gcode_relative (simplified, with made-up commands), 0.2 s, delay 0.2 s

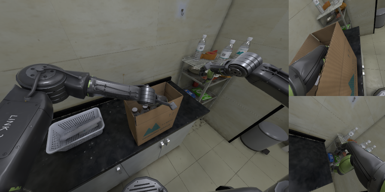R 535 -406 1139, 30 -6 -95, 93 -18 31, 47, tips 15 16 124, 23 78 126, 7 78 125, -10 40 66, -21 39 59. L 440 -153 1000, -4 -12 -99, -78 63 -5, 52, tips 15 -11 124, 24 -77 126, 6 -78 125, -10 -41 63, -21 -39 57. Base. Head -7 43. Camera 107 -13 1440, 73 -9 -68, -12 -99 0

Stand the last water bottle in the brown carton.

T1 G91 G1 X-0.5 Y0.1 Z-0.2 A0.2 B-0.1 C-0.1 S46.5
T2 G91 G1 X3.4 Y1.8 Z37.3 A0.0 B0.0 C0.0 S49.8
T2 M100 (thumb) -0.5 -2.4 0.0
